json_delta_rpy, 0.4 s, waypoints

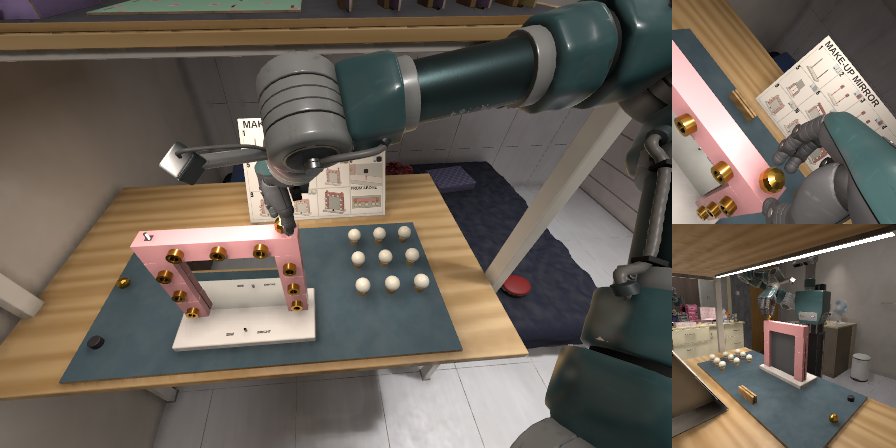R 447 -38 302, -1 -1 -100, 99 14 -1, 32, tips 14 24 124, 24 71 125, 6 70 125, -10 40 65, -22 40 58. Base. Head -17 45. Camera 131 -27 593, 68 -21 -71, -29 -96 0

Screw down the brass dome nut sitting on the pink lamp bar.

{"arm": {"position": {"x": 2.7, "y": -0.1, "z": -12.4}, "rotation": {"roll": 0.5, "pitch": -0.6, "yaw": 30.9}, "thumb": {"thumb_x": 0.1, "thumb_y": -0.2, "thumb_z": 0.0}, "index": {"index_x": 0.0, "index_y": 0.1, "index_z": 0.0}, "middle": {"middle_x": 0.0, "middle_y": 0.1, "middle_z": 0.0}, "ring": {"ring_x": 0.0, "ring_y": 0.1, "ring_z": 0.8}, "little": {"little_x": 1.0, "little_y": 0.0, "little_z": 1.0}}, "base": {"forward": 0.0, "left": -0.1, "turn_left": 0.0}}
